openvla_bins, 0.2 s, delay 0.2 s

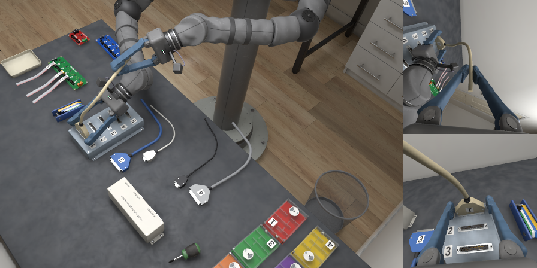R -383 -10 1210, -71 70 -8, -66 -64 38, 82. L -241 -189 1086, -90 44 2, -24 -45 -86, 5. Camera 1073, 8 -57 -82

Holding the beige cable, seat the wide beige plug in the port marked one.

128 128 128 128 128 128 87 128 128 128 128 128 128 0
